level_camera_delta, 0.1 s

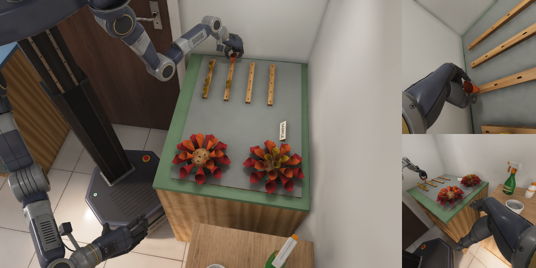R -274 892 290, -4 72 69, 98 -10 16, 96, tips 15 -12 123, 21 106 124, 4 106 125, -13 107 122, -28 104 102. L 114 998 1138, -4 98 18, -100 -3 -8, 22, tips 15 -21 125, 15 -73 125, 6 -43 74, -10 -41 66, -21 -39 60. Base. Camera 1066, -4 83 56, 100 5 0

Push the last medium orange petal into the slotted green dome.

R500500500500500500500 L499500500500500500499t500499500i499501500m500500500r500500500l500500500 B500500500
